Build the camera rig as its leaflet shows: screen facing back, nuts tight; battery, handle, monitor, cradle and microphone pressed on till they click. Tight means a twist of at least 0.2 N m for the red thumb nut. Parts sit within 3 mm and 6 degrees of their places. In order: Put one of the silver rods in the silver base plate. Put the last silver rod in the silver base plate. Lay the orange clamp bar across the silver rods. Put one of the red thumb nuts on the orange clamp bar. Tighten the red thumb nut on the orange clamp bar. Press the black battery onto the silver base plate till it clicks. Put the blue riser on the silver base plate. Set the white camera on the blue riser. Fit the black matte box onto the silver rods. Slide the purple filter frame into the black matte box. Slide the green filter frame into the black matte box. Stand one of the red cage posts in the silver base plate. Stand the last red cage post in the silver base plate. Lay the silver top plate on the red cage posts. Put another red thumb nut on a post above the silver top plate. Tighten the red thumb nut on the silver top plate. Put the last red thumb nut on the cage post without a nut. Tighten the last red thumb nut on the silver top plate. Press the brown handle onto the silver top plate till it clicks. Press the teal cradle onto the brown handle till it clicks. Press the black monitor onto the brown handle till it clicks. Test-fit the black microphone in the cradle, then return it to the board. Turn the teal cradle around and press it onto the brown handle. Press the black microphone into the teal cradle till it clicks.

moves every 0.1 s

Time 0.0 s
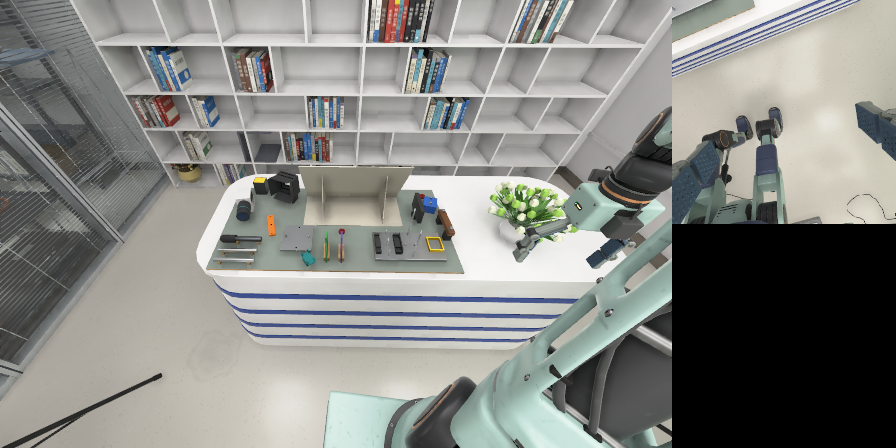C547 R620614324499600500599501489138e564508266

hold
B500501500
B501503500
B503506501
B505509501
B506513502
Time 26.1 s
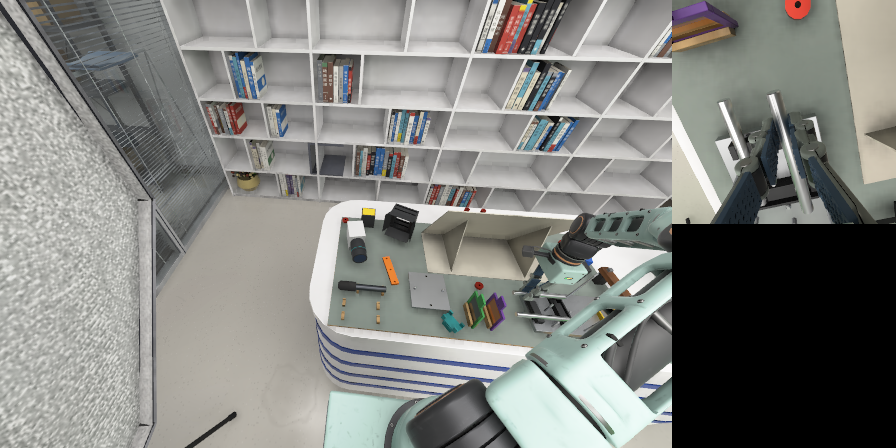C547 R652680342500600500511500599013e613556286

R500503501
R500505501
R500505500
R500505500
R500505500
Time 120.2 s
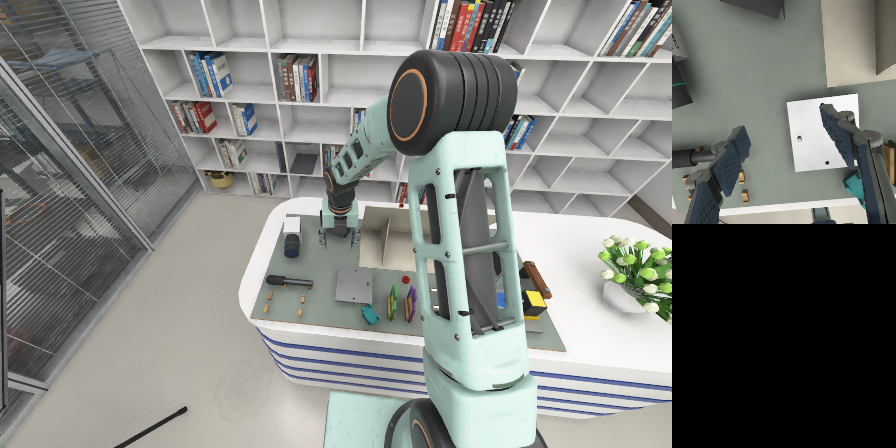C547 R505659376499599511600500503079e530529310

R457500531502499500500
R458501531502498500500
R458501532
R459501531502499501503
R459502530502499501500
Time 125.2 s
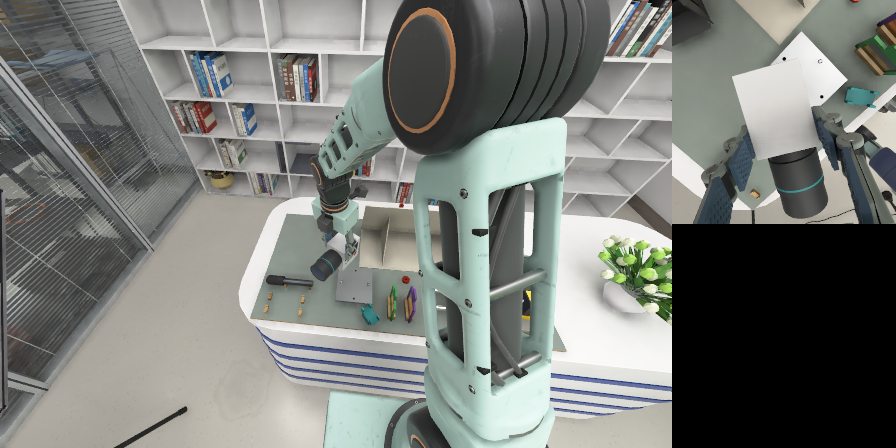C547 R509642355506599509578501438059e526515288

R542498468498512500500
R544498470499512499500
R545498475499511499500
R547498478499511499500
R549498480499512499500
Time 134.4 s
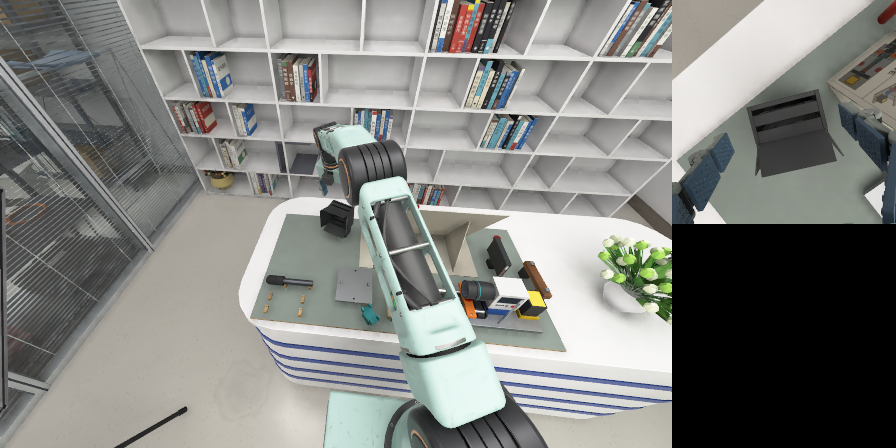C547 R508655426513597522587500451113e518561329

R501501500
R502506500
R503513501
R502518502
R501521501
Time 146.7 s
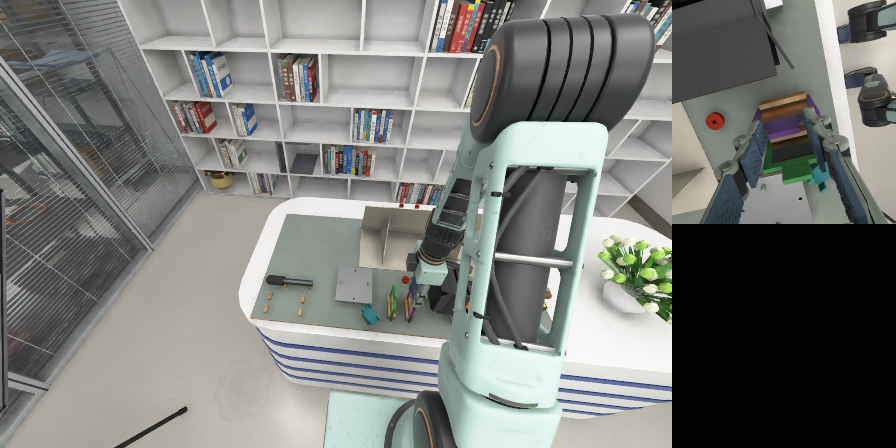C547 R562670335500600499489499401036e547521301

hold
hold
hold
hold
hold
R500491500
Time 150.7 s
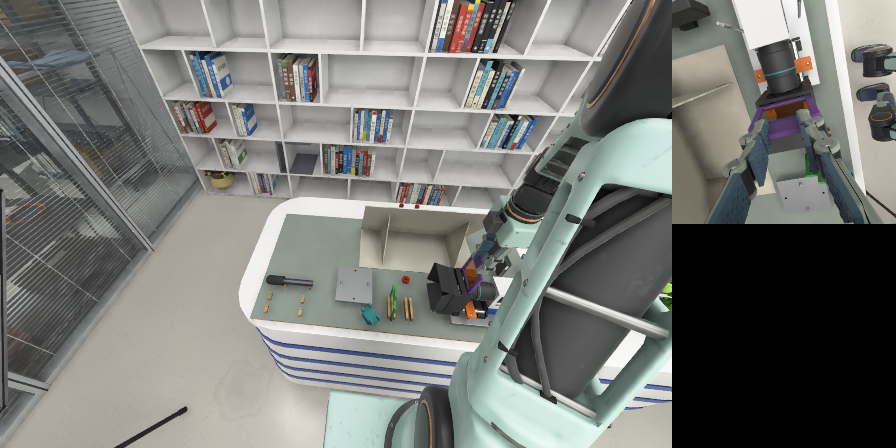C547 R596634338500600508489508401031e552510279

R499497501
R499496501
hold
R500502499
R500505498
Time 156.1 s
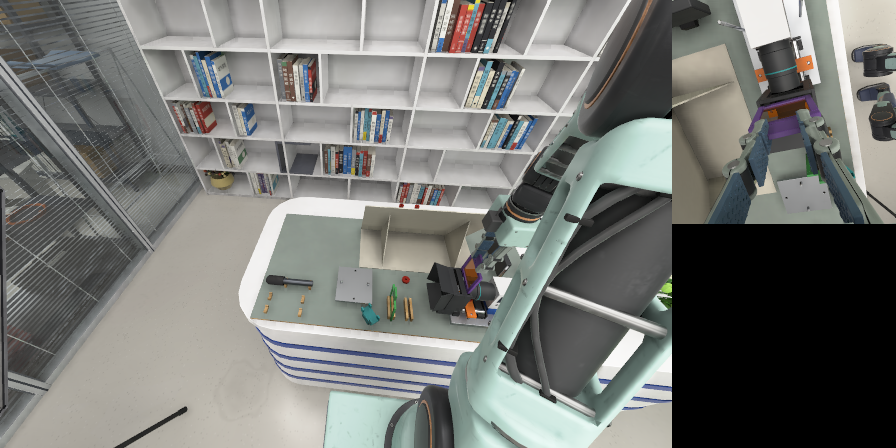C547 R596634339501600508489508401031e552510280

R500498501500501500500
R500496501
hold
R500501499
R500504499
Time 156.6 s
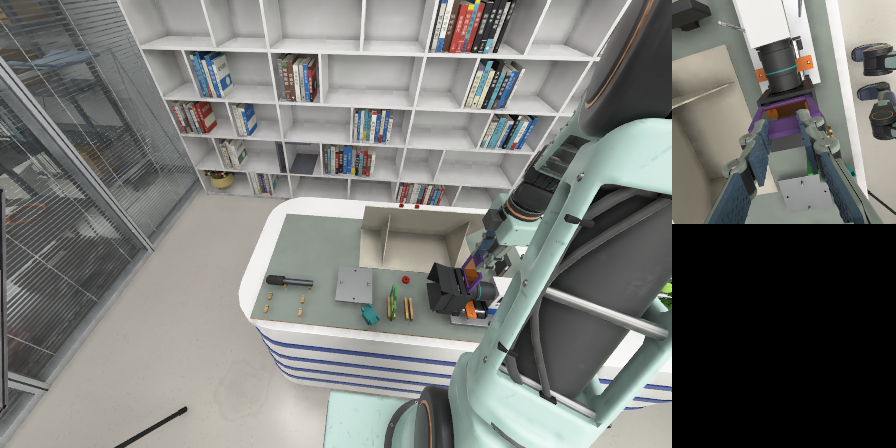C547 R596633339501600508488508401031e552510279

R500505498
R500505498
R500507498
R500500501
hold
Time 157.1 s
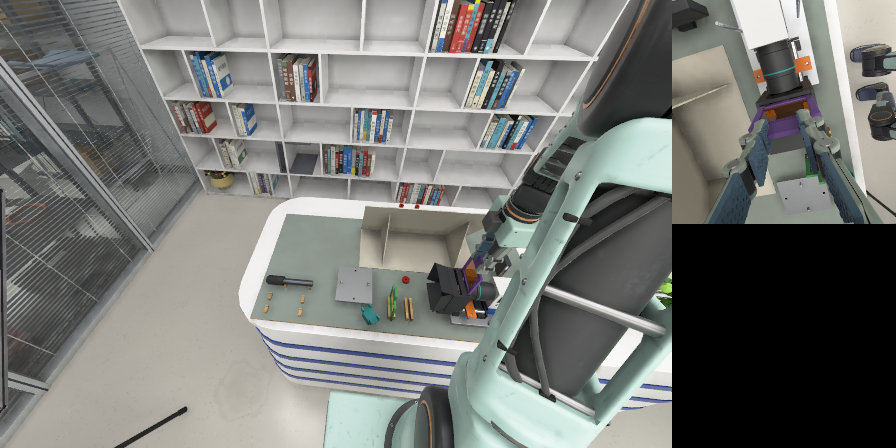C547 R596634339501600508489508401031e552510280

R500499501
hold
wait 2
R500498500
R500496501501500500500
R500496502502499500500
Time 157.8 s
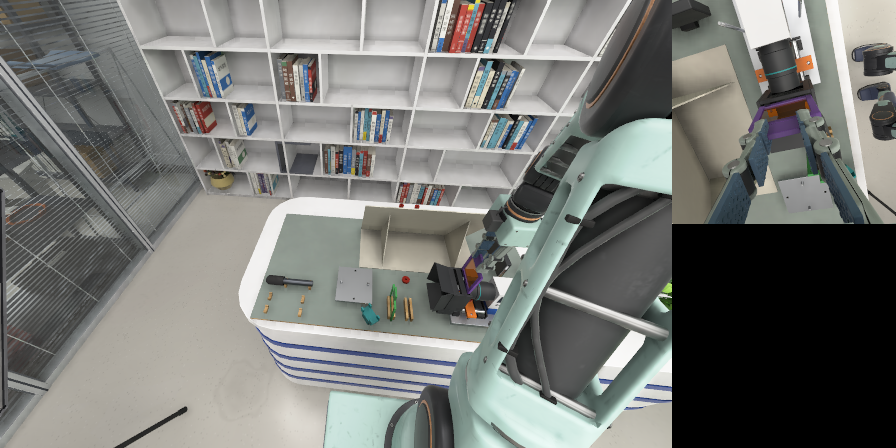C547 R596633339501600509488509401031e552510279

R500499500
R500503499
R500505499
R500506498
R500500500
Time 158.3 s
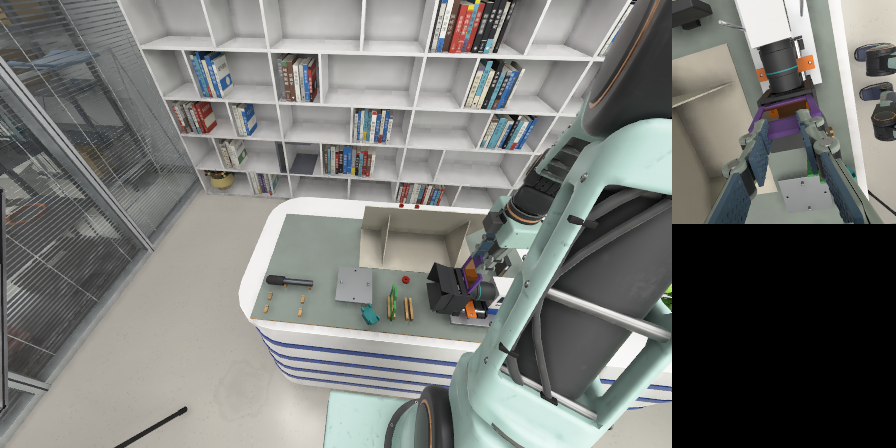C546 R596634339501600510489510401031e552510279

hold
hold
hold
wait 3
R500499500
R500496501
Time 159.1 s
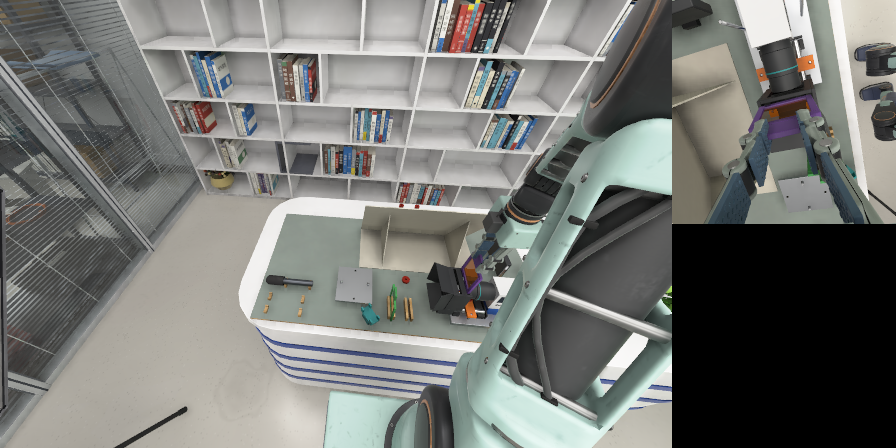C547 R596633339500599510489510401031e552510279

R500496501
R499500500
R499503499
R500505498
R500505498
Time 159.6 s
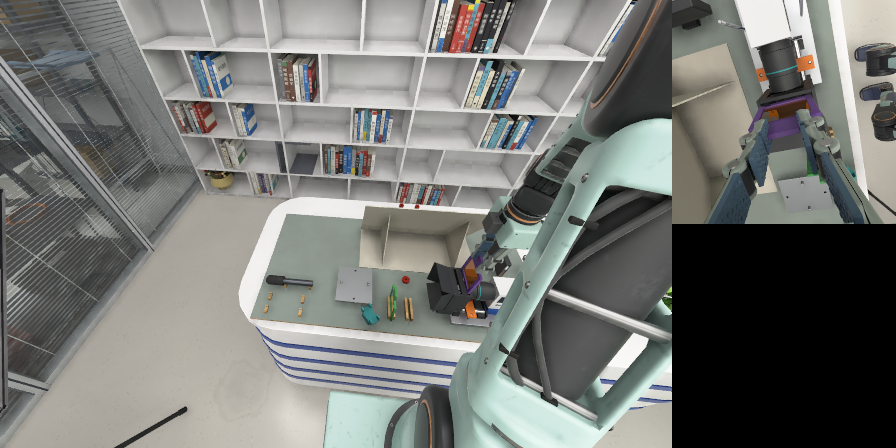C546 R596634339501599510489510401031e552510279

R500500500
hold
hold
hold
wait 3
R500499501
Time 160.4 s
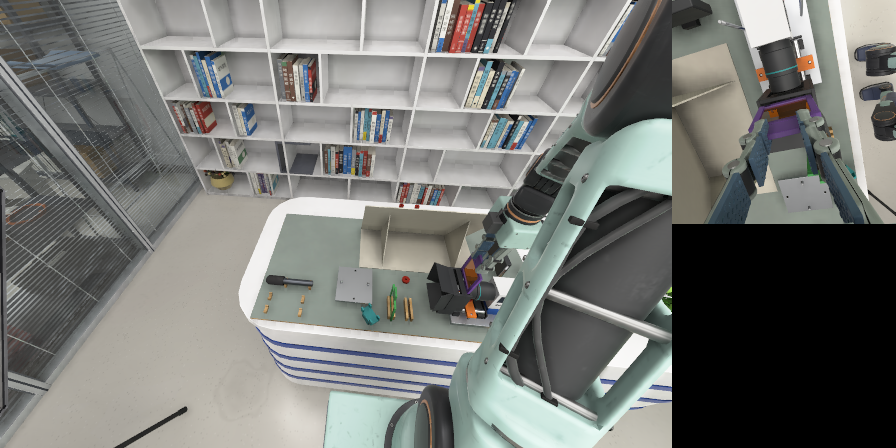C547 R596634339501599510489510401031e552510279

R501496502
R501496502
R501499500
R500503499
R500505498
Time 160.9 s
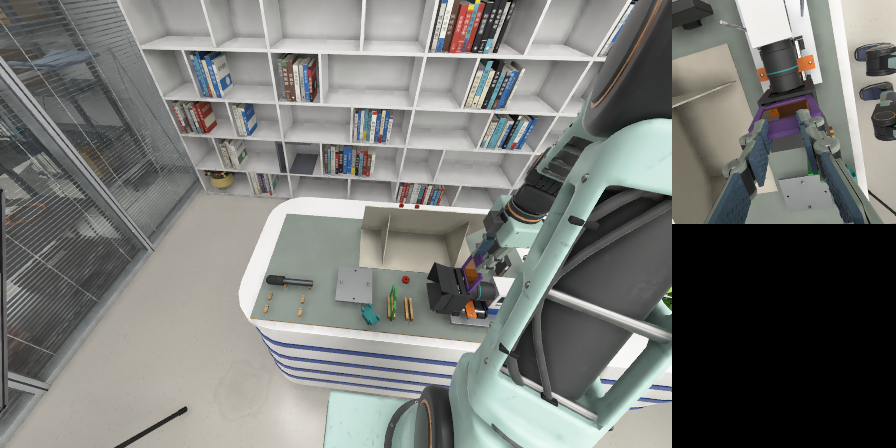C547 R596634339500599510489510401031e552510279

R500506498
R500506498
R500505499
R500505501498500500500
R500505503497500500500
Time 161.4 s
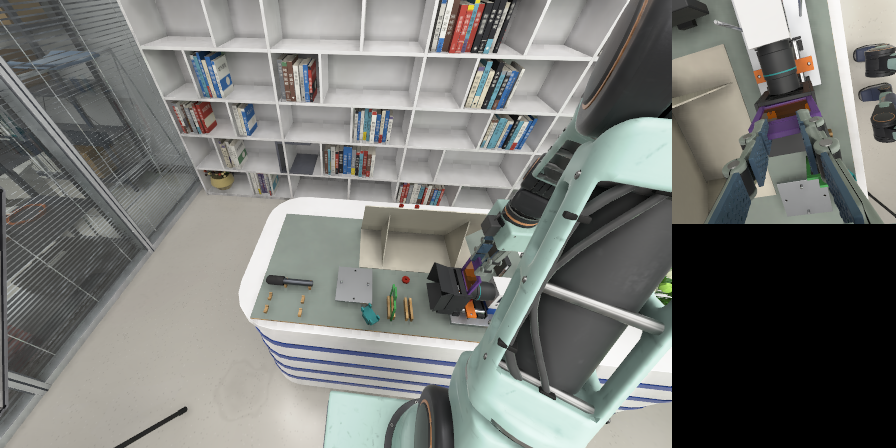C546 R596637339501600508489508401031e553510281

R500504503497500500500
R500503503497500500500
R500504504497500500500
R500505504497500500500
R500505503497500500500
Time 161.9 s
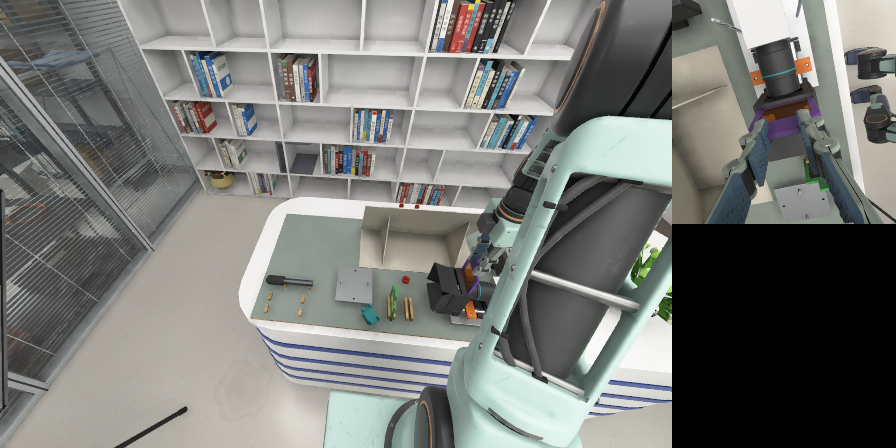C547 R596639340500600502489502401031e553513286

R500505501
R500505500
R500505500
R500505500
R500506500
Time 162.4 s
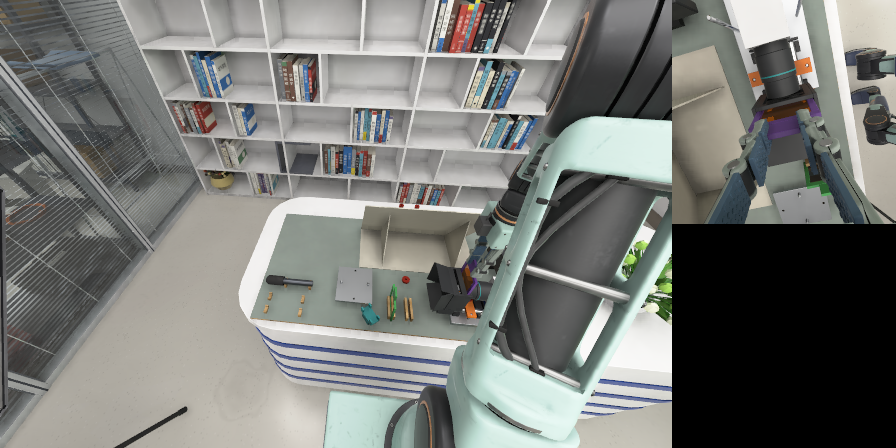C547 R596642341500600502489502401031e553514289

R500506500
R500505500
R500505500
R500506500
R500506500
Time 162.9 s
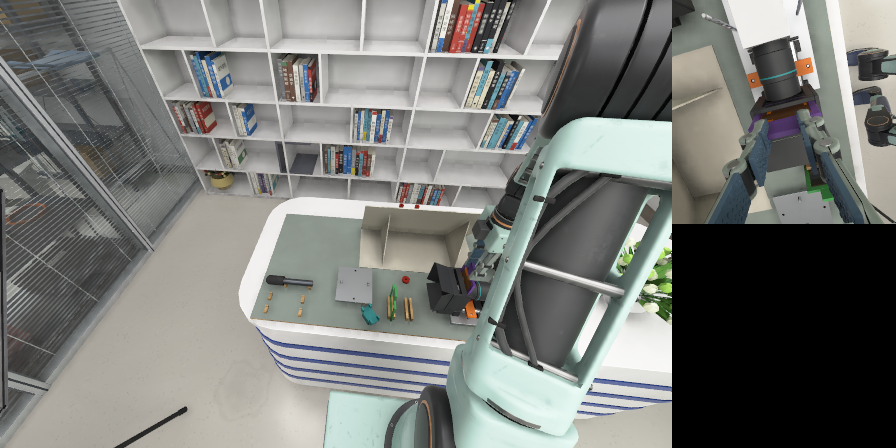C547 R597645341500600502489502401031e554515291

R500505500
R500505500
R500505500
R500506500
R500506500
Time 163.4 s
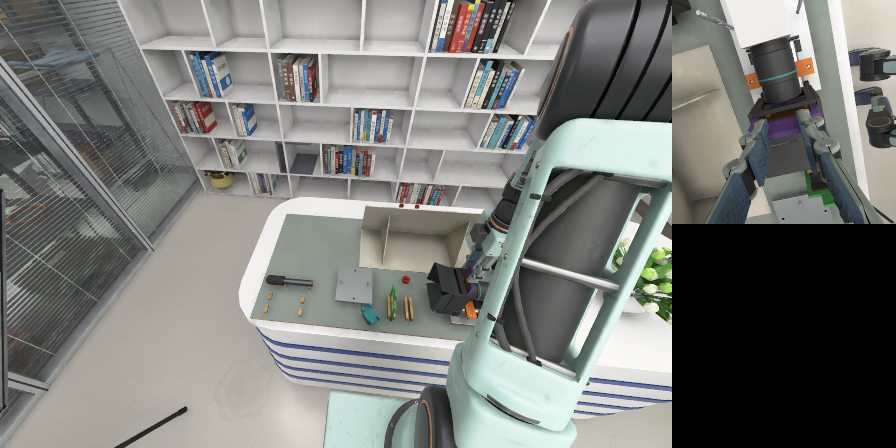C546 R597648341500600502489502401031e555517292

R500506500
R500505500
R500505500
R500505500
R500506500
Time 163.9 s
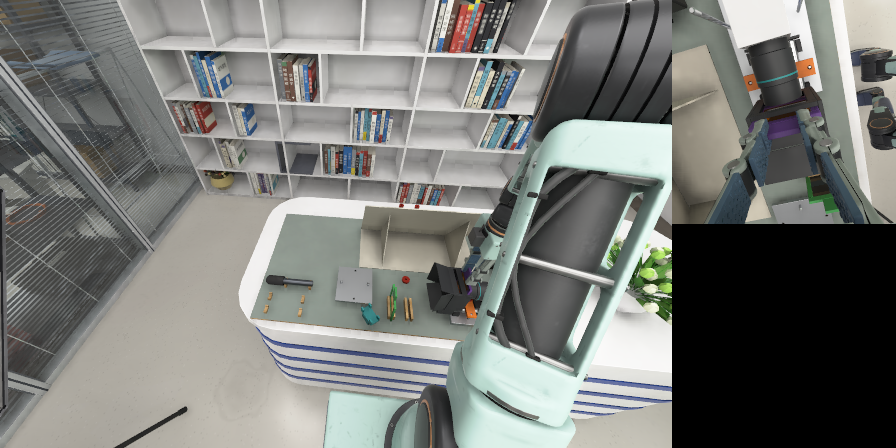C547 R597651341501600502489502401031e556518294

R500506500
R500506500
R500505500
R500505500
R500505500
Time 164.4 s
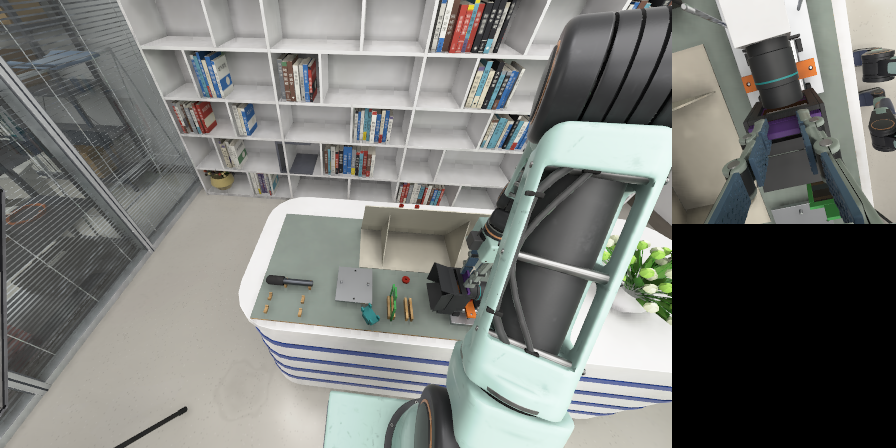C546 R597654341501600502489502401031e557519296

R500505500
hold
hold
R500500500500500501515
R500500500500500501511
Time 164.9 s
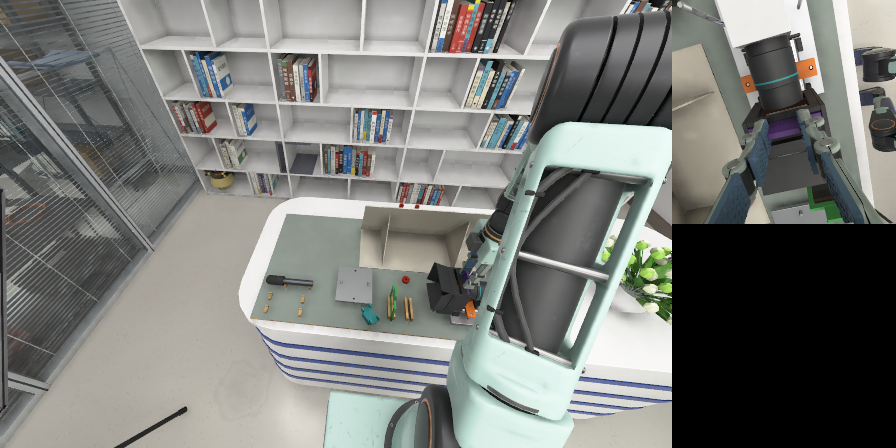C547 R597655341500600502489502401034e557520297

hold
hold
hold
R500494500
R500485500500500499500
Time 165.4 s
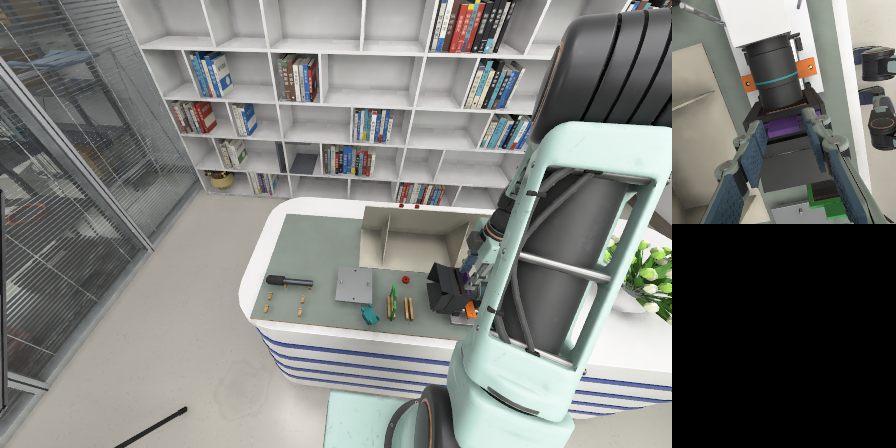C547 R597653341500600502489502401042e557519296

R493478499
R484475499500500500503
R470482498
R458495496499500500504
R452505496
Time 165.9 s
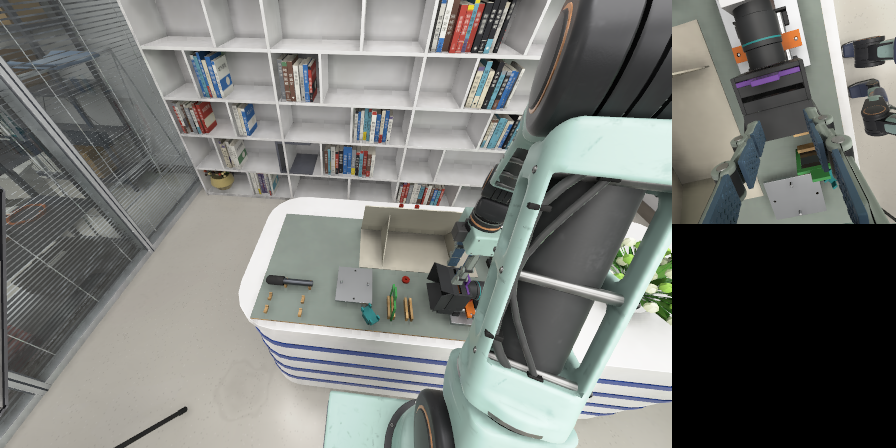C546 R581646339500600501489501401046e549513288

R450509496
R451512496499500501500
R451514496499501501503
R454517496
R458519496
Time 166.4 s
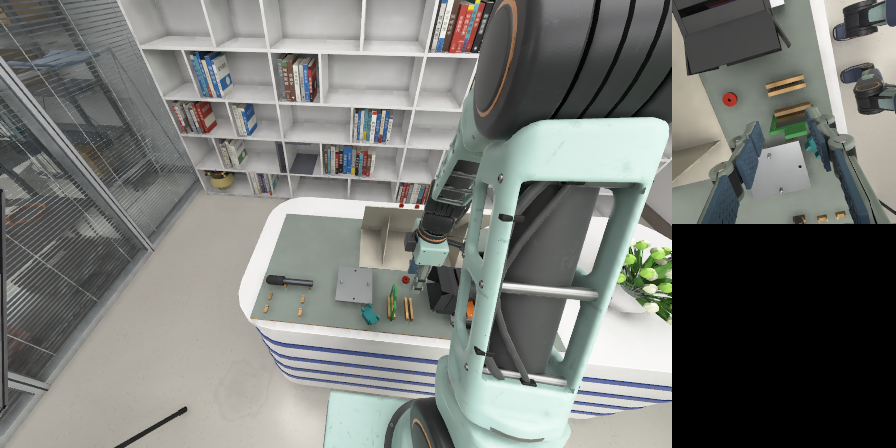C546 R556653337501600500488500401049e539513287

R470519497
R482516499
R493510499
hold
hold
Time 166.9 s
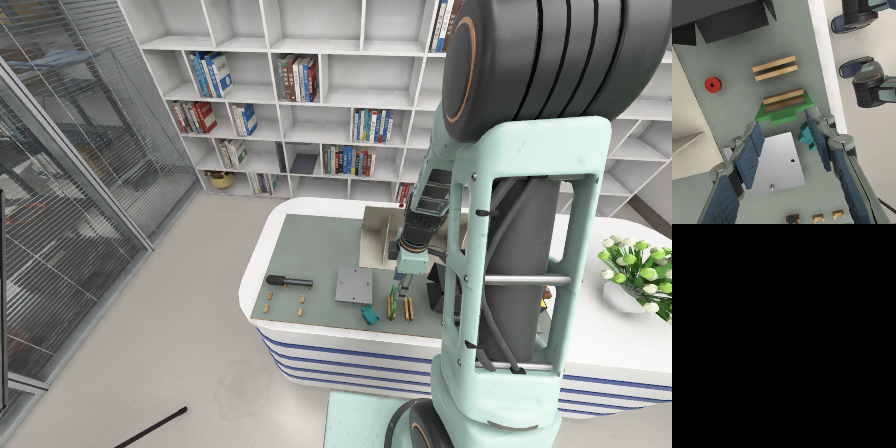C547 R549659337500600500488500401049e536515292

R500500500
hold
R499505500
R498511501499499501500
R498516501
R499518501500500500500
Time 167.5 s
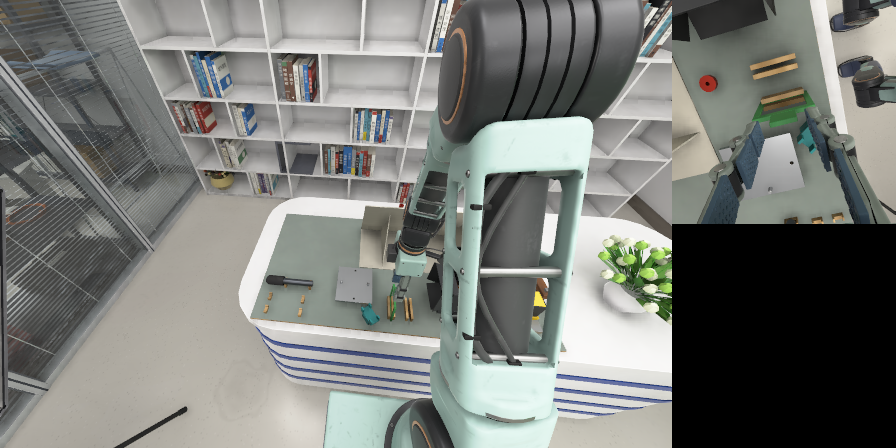C547 R548663337499600499489499401049e536517296

R500517500
R500514500
R500509500
hold
hold
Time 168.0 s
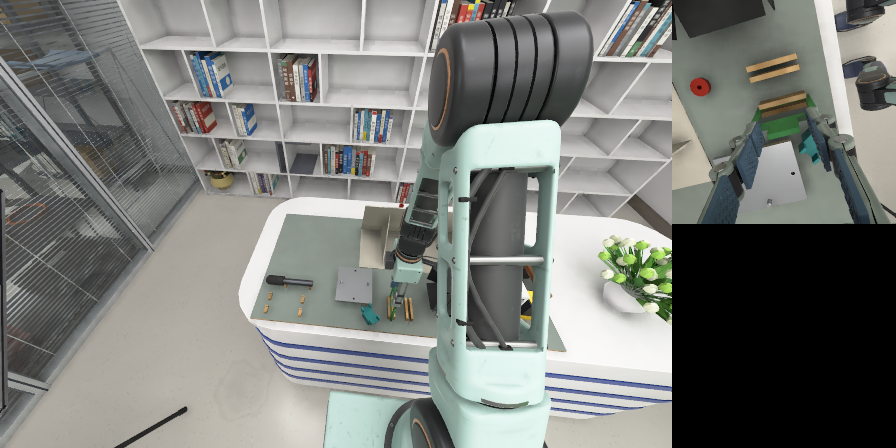C547 R548670337500600499489499401049e537521301

R500500500500500500470
hold
hold
hold
hold
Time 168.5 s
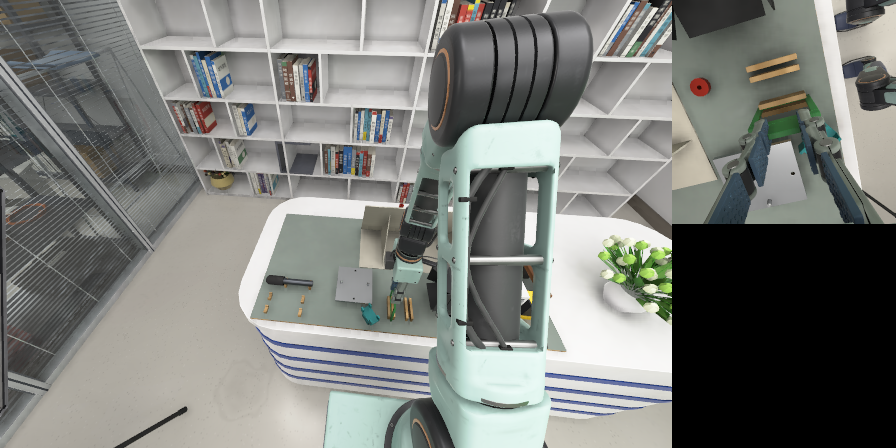C547 R548670337500600499489499401031e537521301

hold
hold
hold
R500491500
R500482500
R500470500
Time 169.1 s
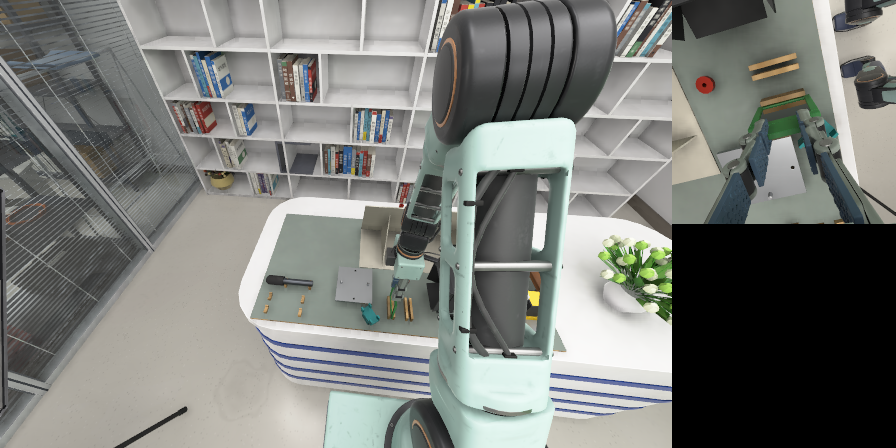C546 R548664337500600499489499401031e536519298

R501462500500500500500
R502454500501500500500
R504451500
R508451501501500500500
R514453502
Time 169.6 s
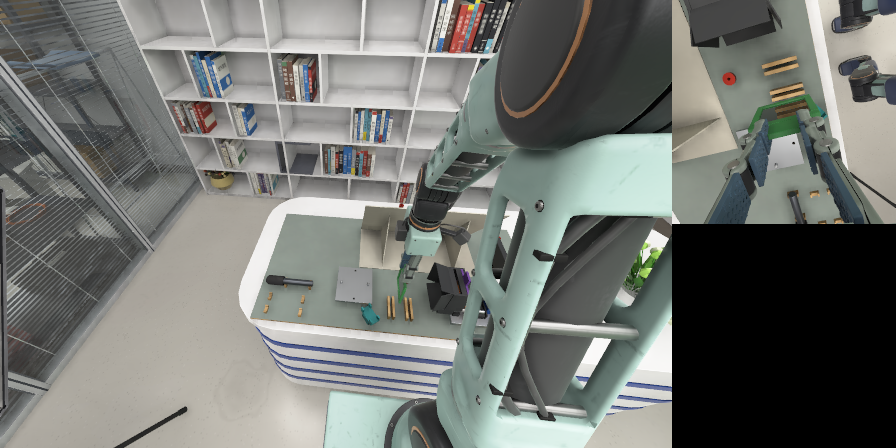C547 R551639337499600502489502401031e537508277

R522456502501500499500
R530462502502500499500
R540472502
R547484502501500500500
R549495503501501500500
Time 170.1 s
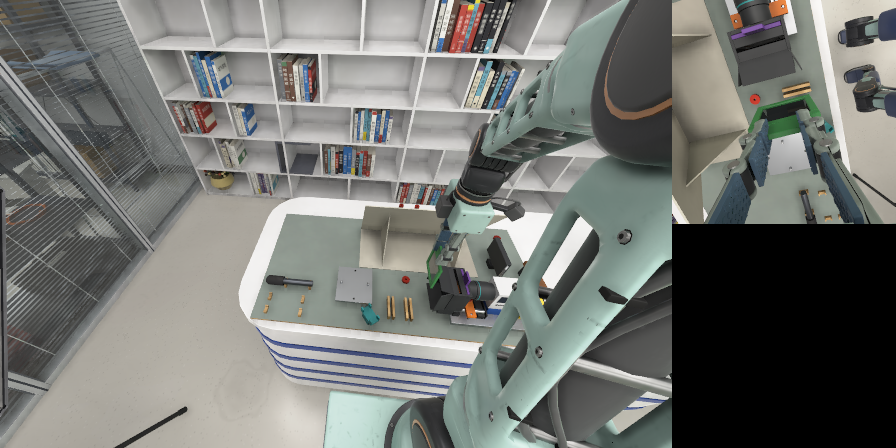C547 R571624338499600505489505401031e542505267

R550501503502501499500
R546508503
R540513503502500499500
R526516502
R513515501
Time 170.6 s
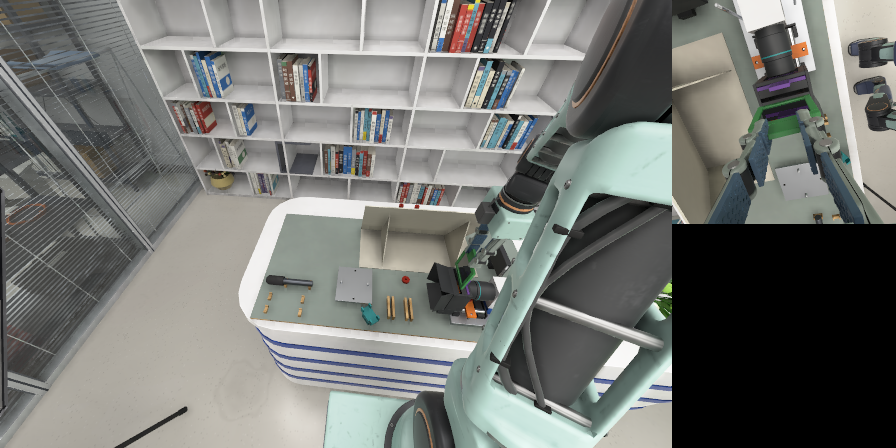C547 R591630339499600508488508401031e547508277

R504509500501500499500
hold
hold
hold
hold
R499502500500499500500
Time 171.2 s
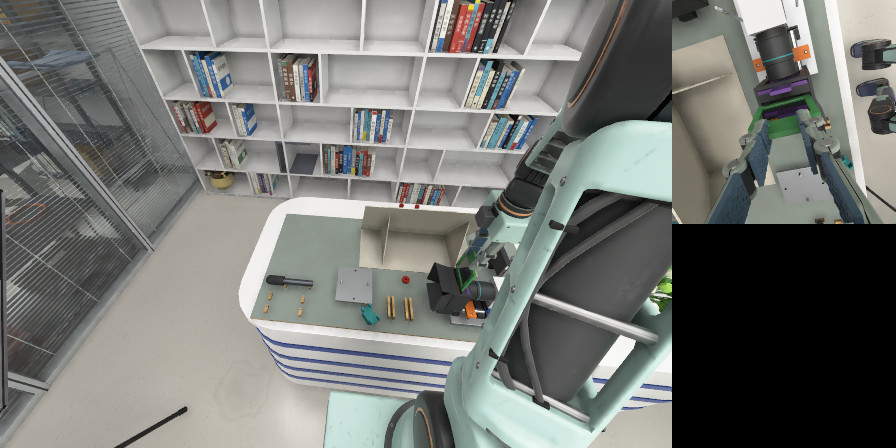C547 R591631339500600509489509401031e547509278

R499504501
R500506500
R500505499
R499505498
R499505498
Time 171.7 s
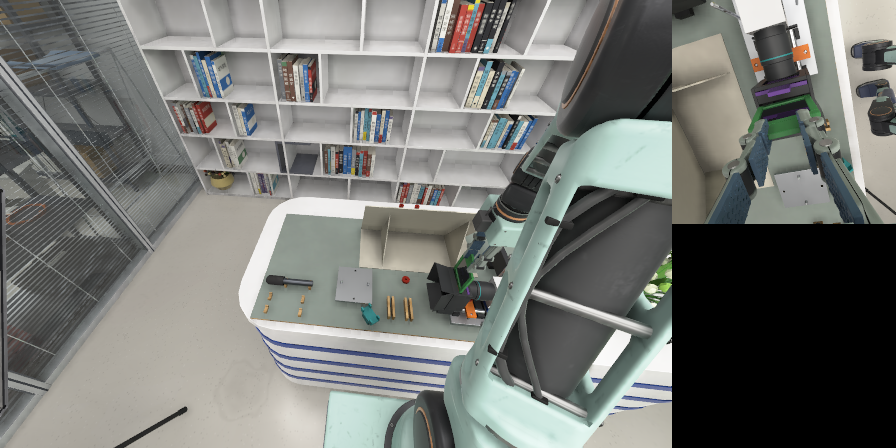C546 R591634339500600508489508401031e548510280

R500505498
R500500501
hold
hold
hold
hold
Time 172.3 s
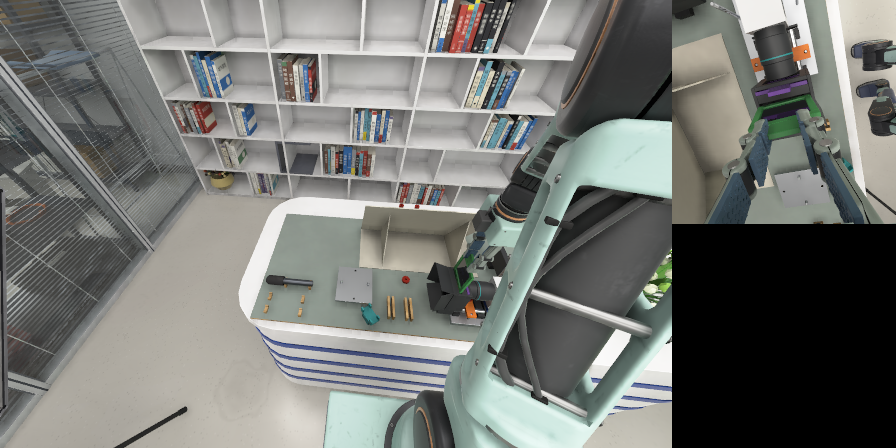C547 R591634339500600509489508401031e548510280

hold
R501499500
R501497501
R501496502
R500499500
R500503499
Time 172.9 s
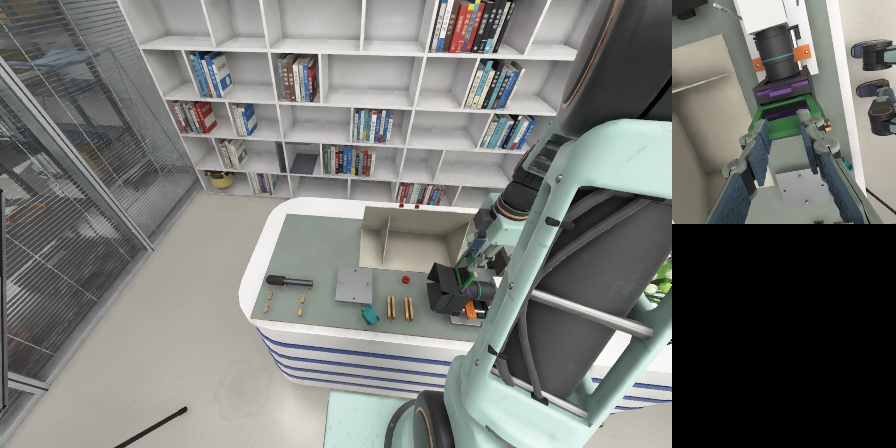C547 R591633339500600509489509401031e548509279

R500505498
R500506498
R500506498
R500505499499500500500
R500504501498500500500
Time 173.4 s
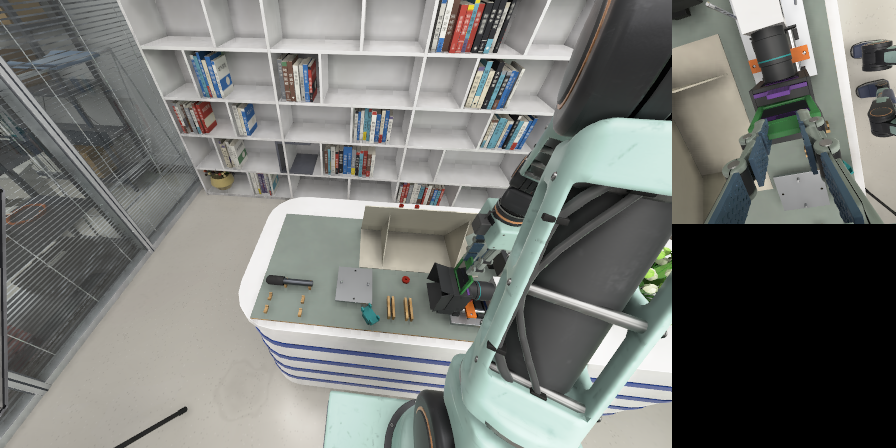C546 R591636339500600508489508401031e548510281

R500505503497500500500
R500505503497500500500
R500504503497500500500
R500504504497500501500
R500504504497500501500
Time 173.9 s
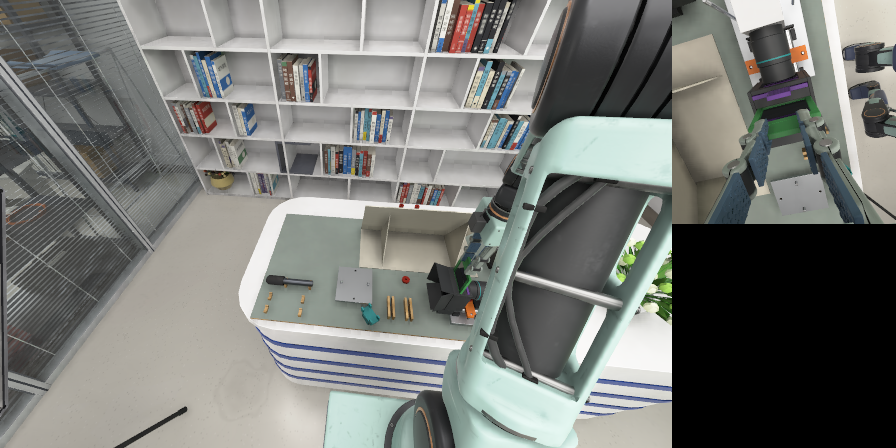C546 R591638341499600502489502401031e548512286

R500505503497500500500
R500505501499500500500
R500505500
R500505500
R500505500
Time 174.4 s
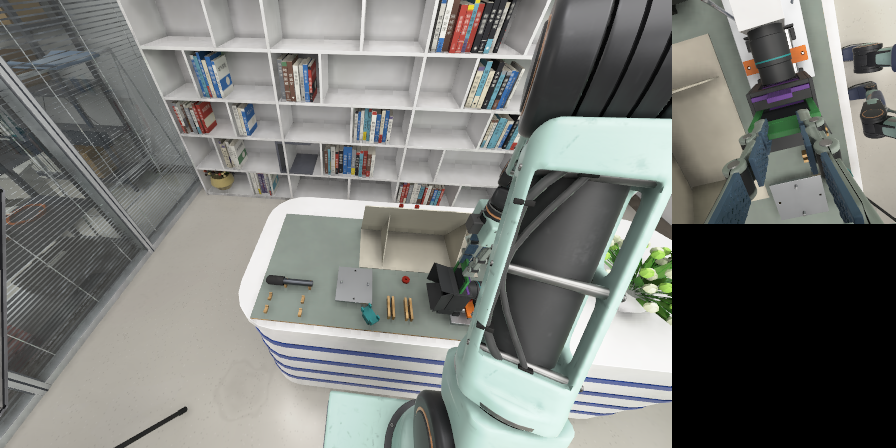C546 R591641341499600500489500401031e549514290

R500506500
R500506500
R500506500
R500505500
R500505500
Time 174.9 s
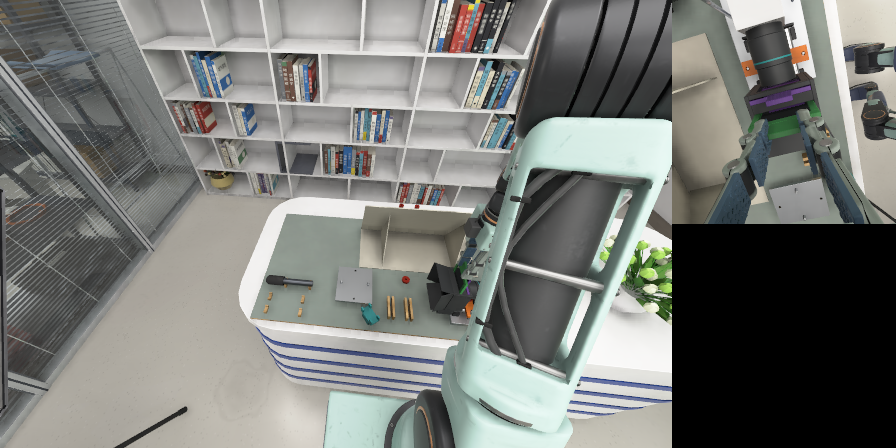C547 R591644341499600500489500401031e549515292

R500505500
R500506500
R500506500
R500505500
R500505500
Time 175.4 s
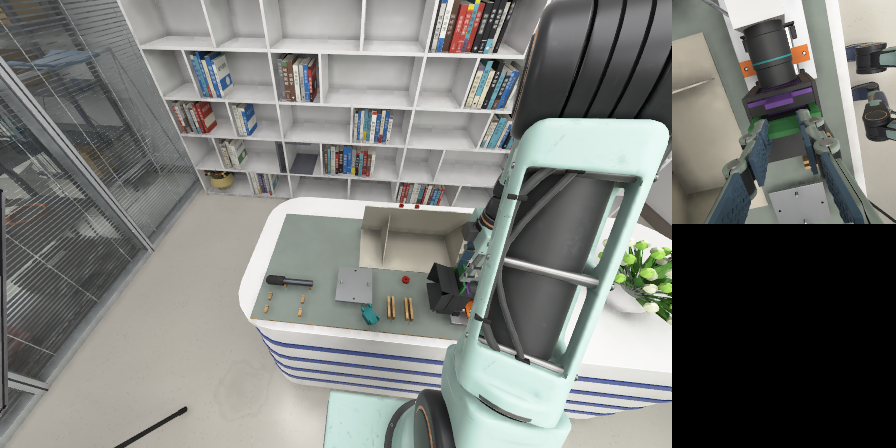C547 R591647341499600500489500401031e550516293

R500506500
R500506500
R500505500
R500505500
R500505500
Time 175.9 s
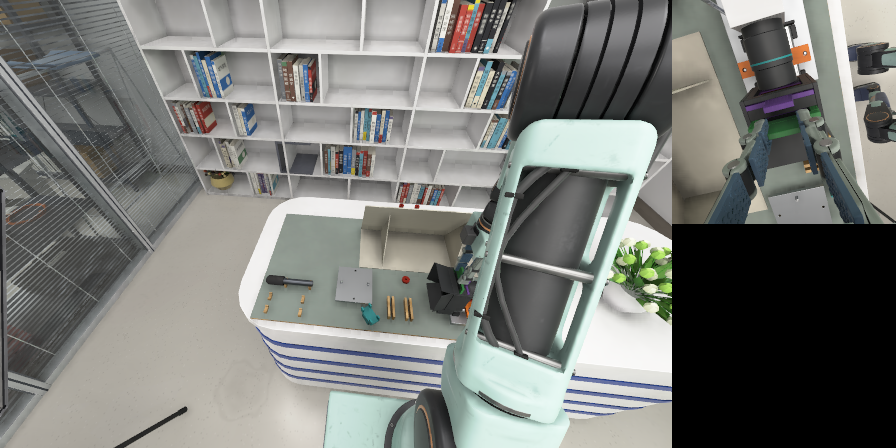C547 R591651341499600500489500401031e551518295

R500506500
R500506500
R500505500
R500505500
R500506500
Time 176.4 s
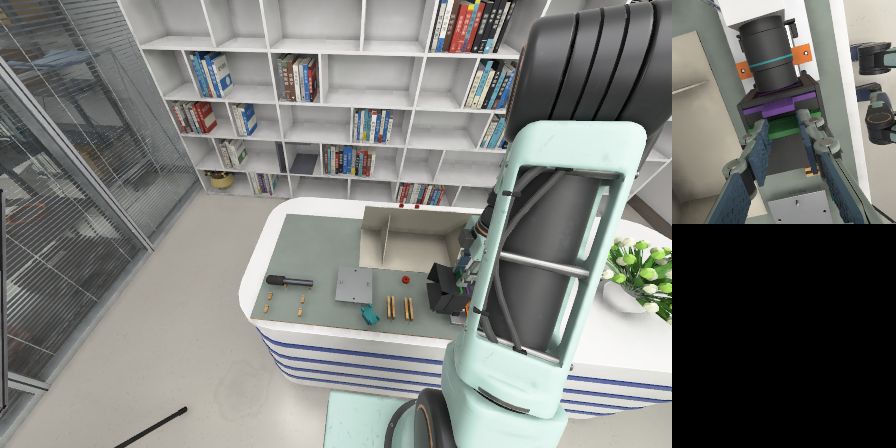C546 R591654341499600500489500401031e552519297

R500506500
R500505500
hold
R500500500
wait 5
R500500500500500500514
R500500500500500500511
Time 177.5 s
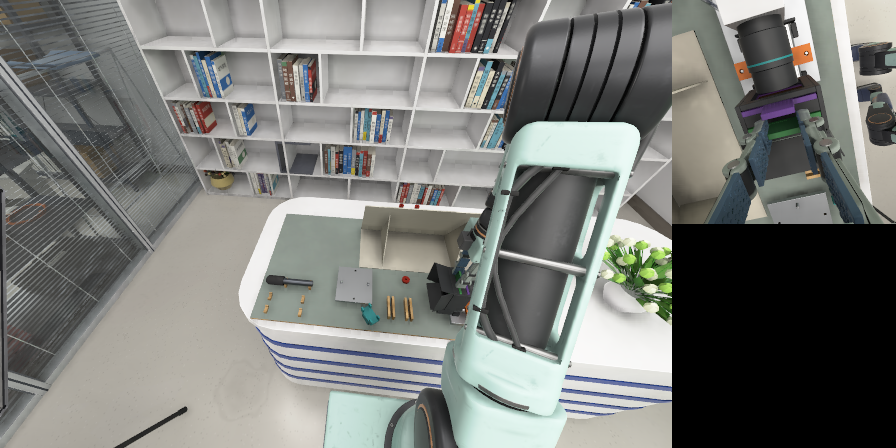C547 R591655341499600500489500401032e552520298

hold
hold
hold
R500494500
R500485500
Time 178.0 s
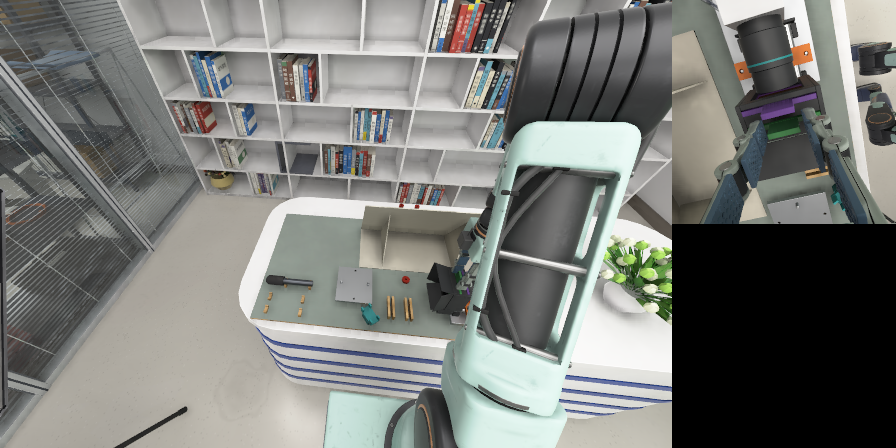C547 R591654341499600500489500401042e552519298

R500472501500498500500
R499460502501496499500
R498453507501494498500
R496451514501491497500
R493456525501489497500
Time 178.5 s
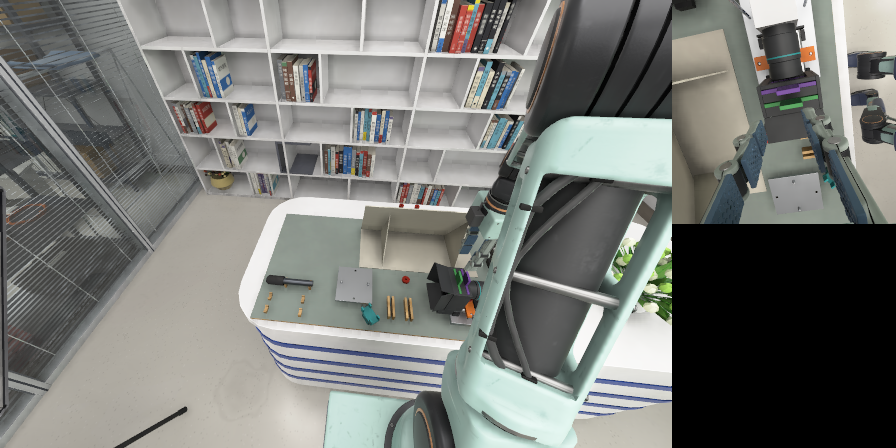C546 R590633345502600503499503400042e547512286

R490461535501489497500
R488472542501490497500
R486481548501490497500
R485489551501491497500
R485495552501492497500
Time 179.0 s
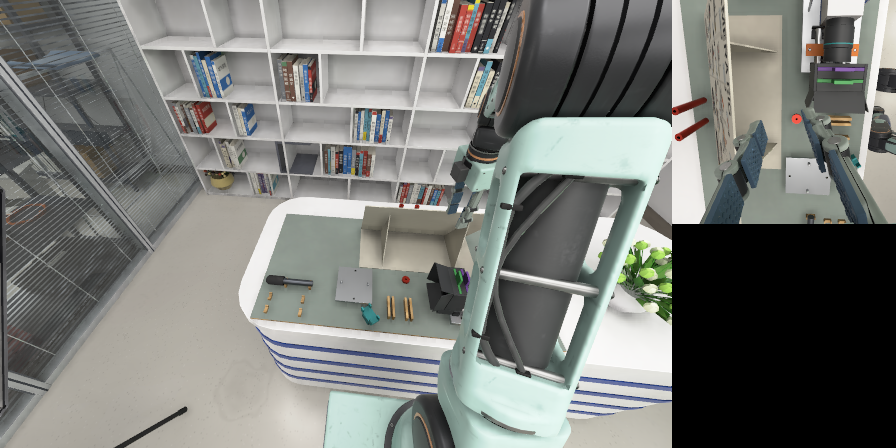C546 R584618368507600505518504402042e544515291

R485498553502492498500
R485500553502492498497
R485501553502492497500
R485503552502492497500
R485507550502491497500
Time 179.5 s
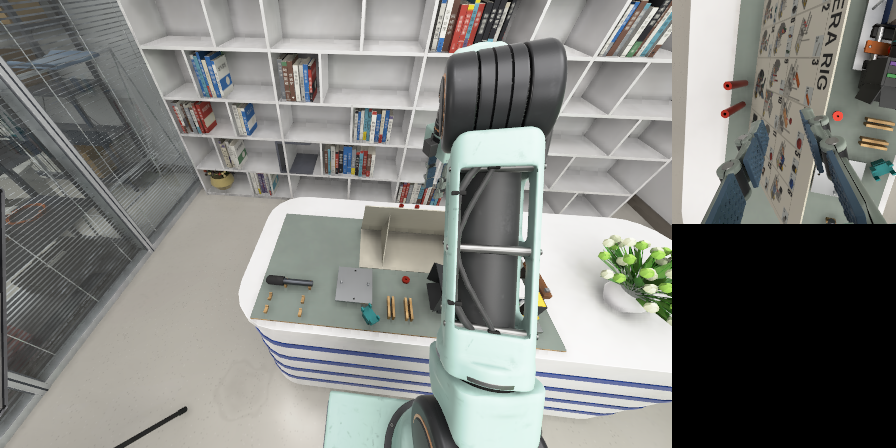C547 R576618396511599508533504406039e542528310

R486512551502491497500
R487521549502490496500
R489530544502490496500
R491538536502490496500
R493544528502490496500
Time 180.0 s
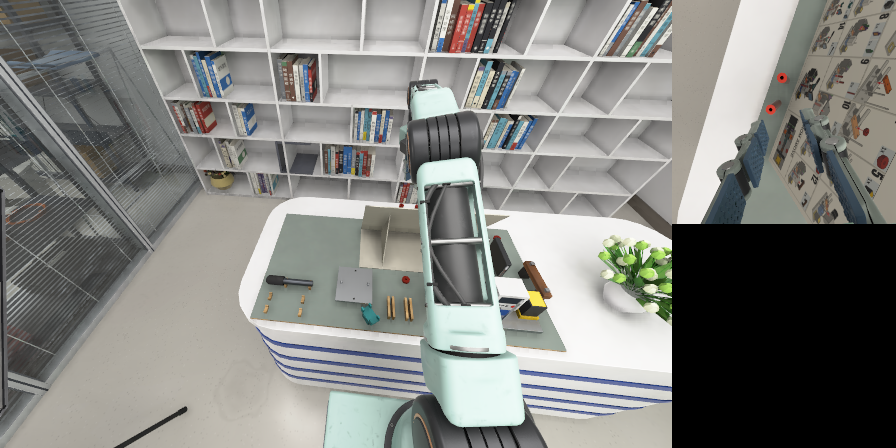C547 R570631421516598512550502413039e542552327

R495548519502490496500
R497549512501491496500
R499541506501493497500
R500530503501495498500
R501515501
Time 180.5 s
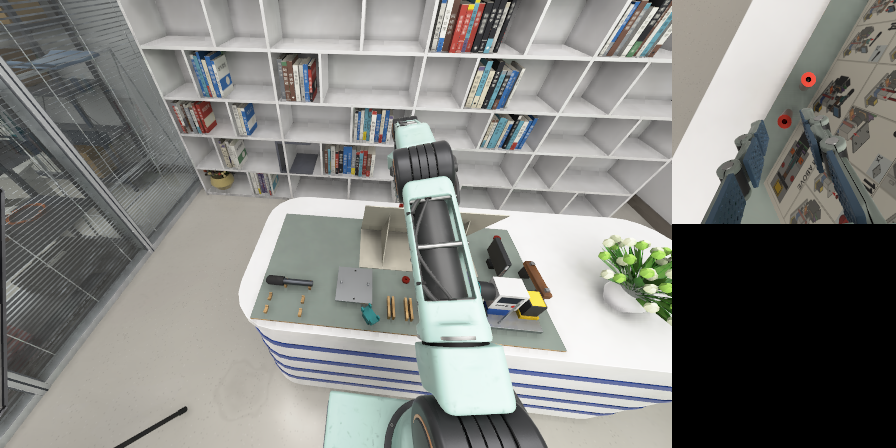C547 R568654427520597515562499421039e540564333

R501506500
hold
R500500500
hold
R500505500
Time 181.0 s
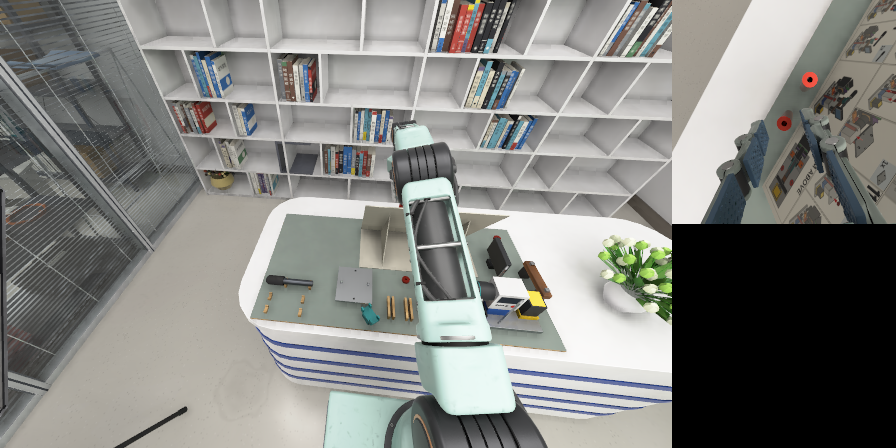C547 R568656427520597515562500422039e540565333

R500511501
R500518502
R500520502
R500520500
R500518500
